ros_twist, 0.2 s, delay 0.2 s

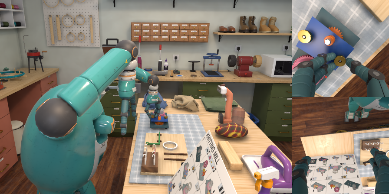R 307 -257 1218, 0 0 -100, 0 100 0, 126, tips 0 -75 146, 12 74 147, -12 74 147. L 350 439 958, 0 0 -100, -79 -61 0, 19, tips 0 19 146, 12 -18 146, -12 -16 145. Base. Camera 435 -989 1540, -9 95 -30, 100 9 1

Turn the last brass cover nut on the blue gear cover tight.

right_twist: {linear: {x: 0.000, y: 0.000, z: 0.000}, angular: {x: 0.00, y: 0.00, z: 0.00}}
right_gripper: {position: 0.126}
right_thumb: {thumb_x: 0.000, thumb_y: 0.000, thumb_z: 0.000}
right_index: {index_x: 0.000, index_y: 0.000, index_z: 0.000}
right_middle: {middle_x: 0.000, middle_y: 0.000, middle_z: 0.000}
left_twist: {linear: {x: 0.006, y: 0.000, z: 0.019}, angular: {x: 0.00, y: 0.00, z: 2.08}}
left_gripper: {position: 0.024}
left_thumb: {thumb_x: 0.000, thumb_y: 0.000, thumb_z: 0.000}
left_index: {index_x: 0.000, index_y: 0.000, index_z: 0.000}
left_middle: {middle_x: 0.000, middle_y: 0.000, middle_z: 0.000}
cmd_vel: {linear: {x: 0.000, y: 0.000}, angular: {z: 0.00}}
